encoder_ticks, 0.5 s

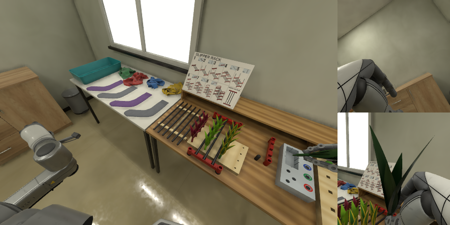R joints 28 117 -67 118 -117 -29 -115, 452 -405 307, 36 60 -71, 91 -7 40, 0, tips 17 39 133, 18 61 135, 7 48 68, -11 46 61. L joints -29 50 1 130 -38 -89 98, 353 636 261, 34 65 -68, -15 -68 -72, 14, tips 15 -29 134, 17 -72 135, 7 -47 80, -11 -44 71. Torso joints 750. Base. Camera 133 18 714, 71 16 -69, 22 -98 0
2364,3383,1284,3394,717,1720,740,0,17,39,133,18,61,135,7,48,68,-11,46,61,1718,2614,2062,3524,1612,1038,3157,14,15,-29,134,17,-72,135,7,-47,80,-11,-44,71,750,0,0,2048

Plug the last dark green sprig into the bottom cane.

2363,3403,1313,3357,656,1660,846,0,18,49,131,19,52,132,7,48,69,-11,45,61,1718,2614,2062,3524,1612,1038,3157,14,15,-29,134,17,-72,135,7,-47,80,-11,-43,70,750,0,0,2048
